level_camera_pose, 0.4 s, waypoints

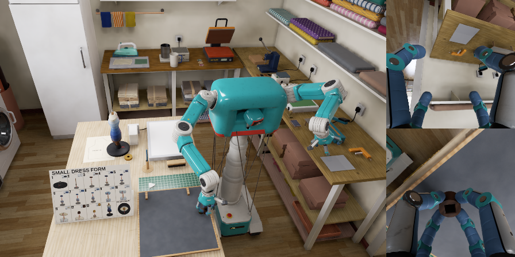R 108 1148 879, 0 100 0, -96 0 -28, 23, tips 0 -19 123, 17 0 123, 0 18 123, -19 0 123. L 701 882 1089, 55 77 33, -83 44 34, 84, tips 0 48 123, 49 0 123, 0 -49 123, -49 0 123. Base. Camera 1257, 2 60 80, 100 -4 0
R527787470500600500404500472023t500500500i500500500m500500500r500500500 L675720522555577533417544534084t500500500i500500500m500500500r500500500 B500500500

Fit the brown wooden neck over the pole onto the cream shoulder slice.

R502772493500600500400500496009t500511494i482500491m500484492r517500492 L675720522555577533417544534085
